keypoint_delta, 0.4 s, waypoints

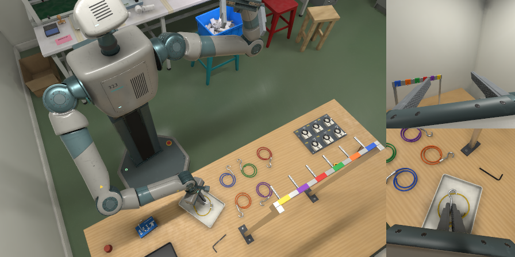R 34 1336 318, 31 94 -15, -41 0 -91, 7. L 164 551 713, -3 7 -100, -97 -22 2, 128. Camera 1374, -1 87 50, 100 1 0

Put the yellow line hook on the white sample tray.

R513517492495501495501502507 L500500500499500500499500500
